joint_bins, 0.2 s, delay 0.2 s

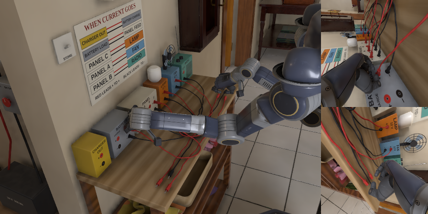R joints -12 -7 17 122 -16 -71 -25, 418 -310 43, 9 -54 -84, 99 17 0, 9, tips 18 30 106, 18 64 108, 6 44 74, -10 41 66, -21 39 60. L joints -22 46 53 72 20 -84 -135, 660 145 82, 75 -2 -66, 4 100 0, 7, tips 20 -31 107, 19 -61 107, 6 -45 62, -10 -43 55, -22 -42 50. Torso joints 553. Base. Camera 60 919 757, 43 -74 -52, -88 -46 -7

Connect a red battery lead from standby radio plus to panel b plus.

127 131 127 127 125 126 130 22 128 128 128 128 128 128 128 128 128 128 128 128 128 128 128 109 112 137 158 124 139 155 20 128 128 128 128 128 128 128 127 131 128 129 131 129 129 130 128 128 128 128
